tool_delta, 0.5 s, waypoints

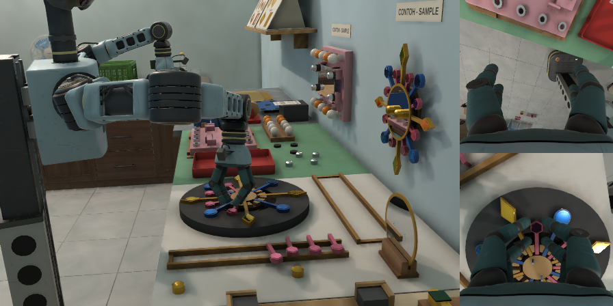R -14 424 1015, -8 97 -23, -94 0 34, 16, tips 19 -16 131, 19 16 131, -19 16 131, -19 -16 131. L -244 261 1649, 0 100 0, 34 0 -94, 112, tips 19 66 131, 19 -66 131, -19 -66 131, -19 66 131. Base. Camera 488, -1 29 96, 100 4 0

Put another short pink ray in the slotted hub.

R643365537513500445501t500500500i500501500m500501500r500499500 L500500500500500500500 B500500500
